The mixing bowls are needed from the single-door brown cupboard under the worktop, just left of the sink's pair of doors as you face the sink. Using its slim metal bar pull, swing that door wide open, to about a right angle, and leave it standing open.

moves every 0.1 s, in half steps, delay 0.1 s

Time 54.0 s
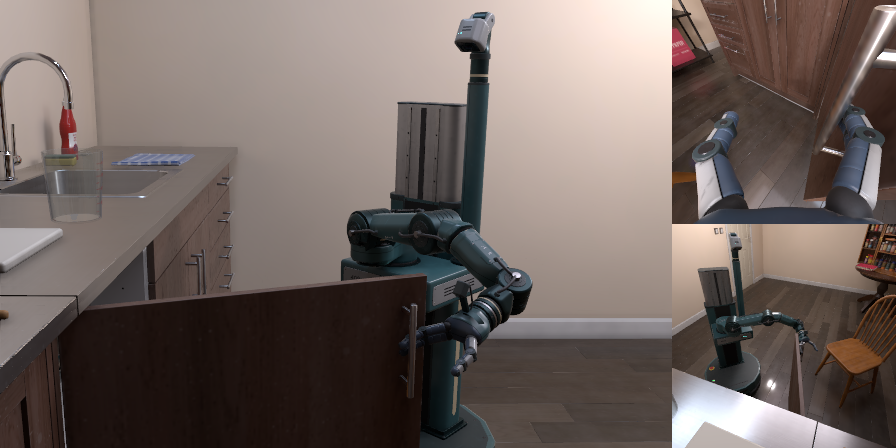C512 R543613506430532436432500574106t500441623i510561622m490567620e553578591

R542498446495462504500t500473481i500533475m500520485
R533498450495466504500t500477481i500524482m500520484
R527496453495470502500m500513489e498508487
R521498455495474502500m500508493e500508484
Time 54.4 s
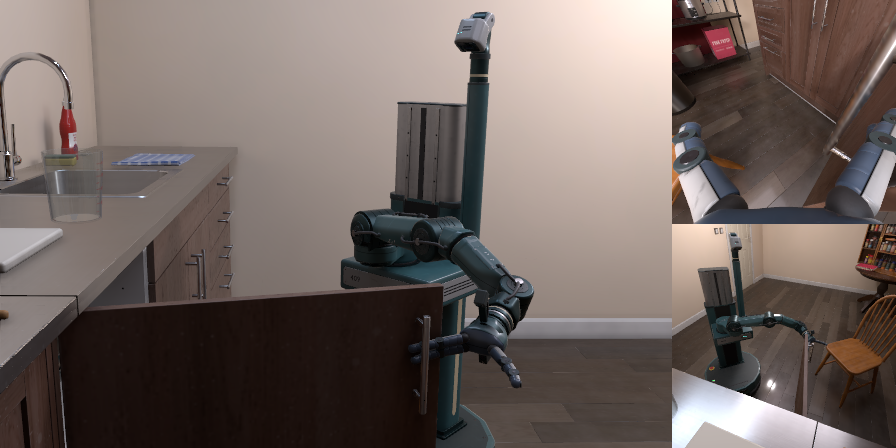C512 R552613494448528419416499554106t500413605i510593602m490589605e554581589

R517498457495478502500e504510481
R514498460495482502500t500495495m500504496e505512482
R510498462495484502500
R506496469495490502500
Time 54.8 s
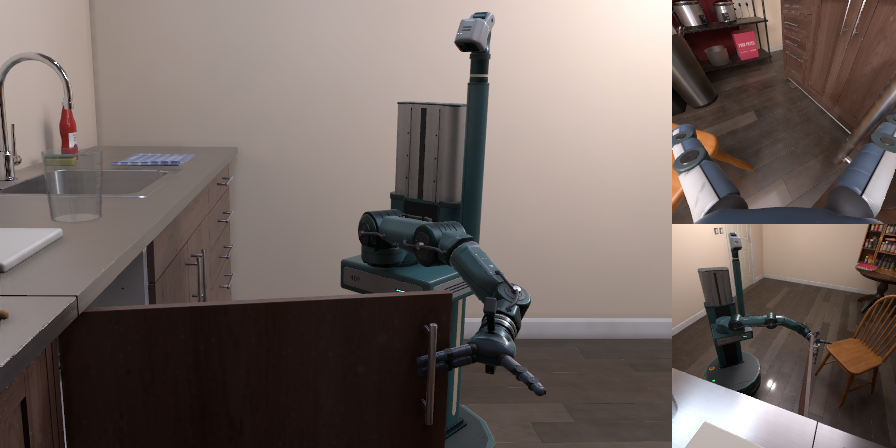C512 R556613484460524412409500541106t500408602i510594601m490593601e555582585

R504496477495494502500
R503498483494496503500
R501498487
R499496493497500501500
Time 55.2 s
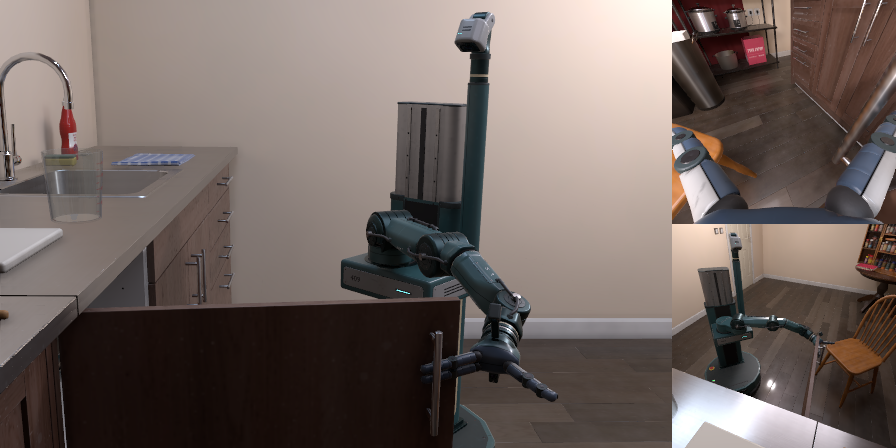C512 R557613478463520409407500537106t500407599i510594601m490593601e556587582

R501496498e513502493
Re509500496
hold
R498498503
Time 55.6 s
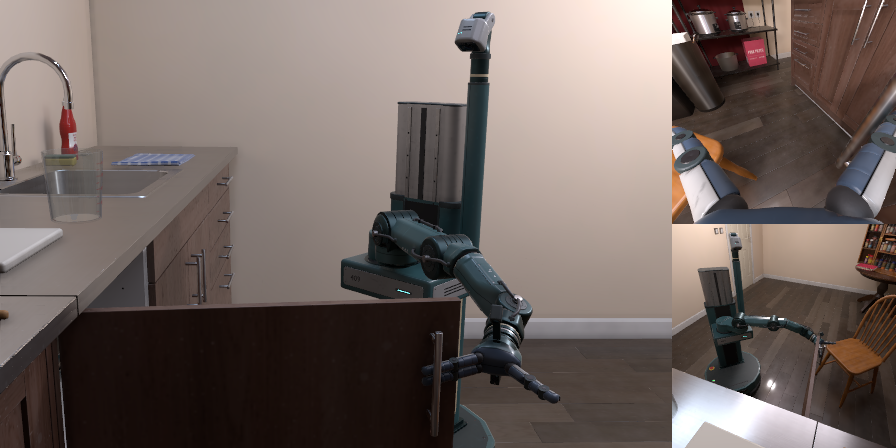C512 R557613477463520409407500537106t500407599i510594601m490593601e558588581

hold
hold
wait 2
R499496506
R498496508
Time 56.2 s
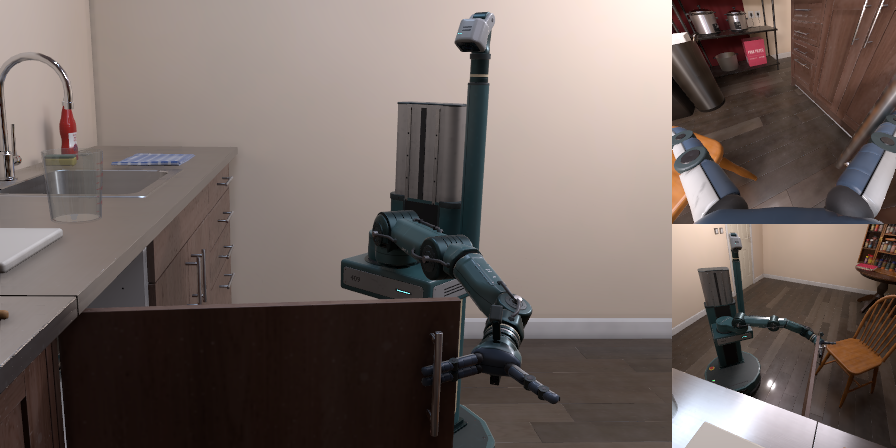C512 R557613476463520409407500537106t500407599i510594601m490593601e558589581

R498496508
hold
hold
R517496510e518492501
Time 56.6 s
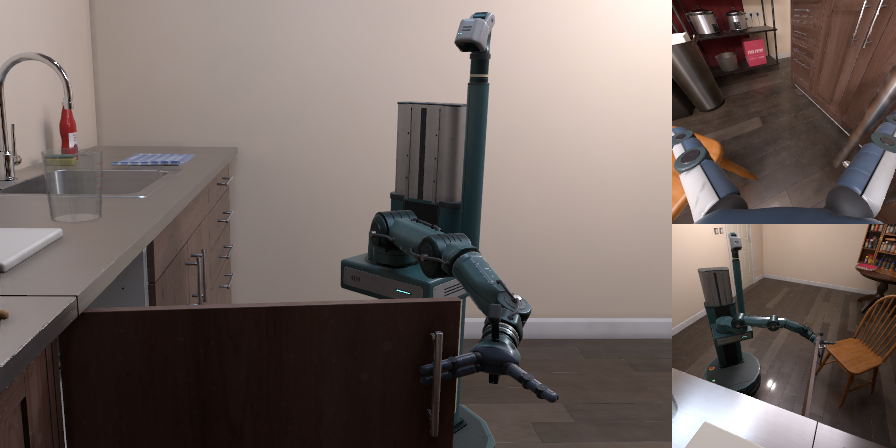C512 R556613477463520409407500537106t500407599i510594601m490593601e557588582

R535496515e530488503
R553496523500494500500e527484509
R566496530500486500500e520476514
R577492539503478499500e512470520
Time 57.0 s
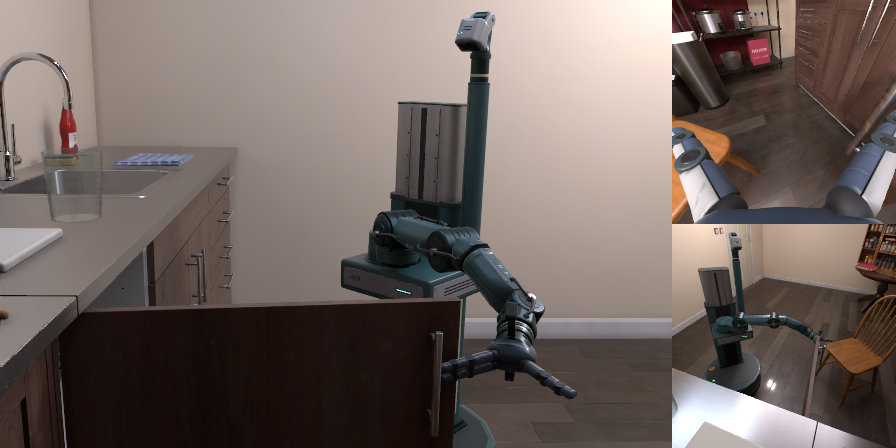C512 R566612480467520408406500534106t500407599i510594601m490593601e561585583

R584492547505474498500e507464529
R573490562513474498500
R561490576518474496500
R540486587521476496500
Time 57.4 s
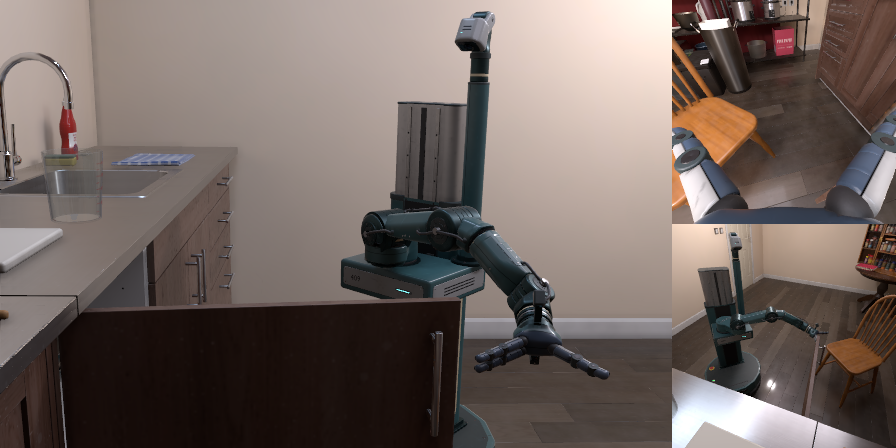C512 R583611491484526405401499516106t500407599i510594601m490593601e562575589

R525486594522480498500
R511486591519484499500
R502488582516486500500
R499490564512490500500
